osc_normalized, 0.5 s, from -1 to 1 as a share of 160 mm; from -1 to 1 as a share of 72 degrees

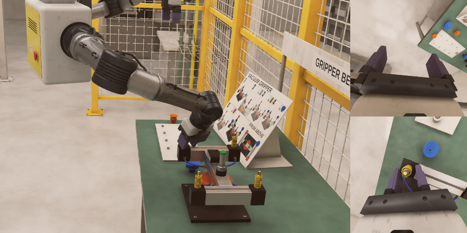R 294 -526 149, -9 50 -86, 99 17 -1, 33. L 596 245 428, 0 0 -100, 0 -100 0, 94. Camera -401 -1733 740, 44 83 -34, 89 -45 6

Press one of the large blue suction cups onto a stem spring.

[0.100, 0.140, 0.374, -0.019, -0.003, -0.053, -0.54, 0.000, 0.000, 0.000, 0.000, 0.000, 0.000, -1.00]
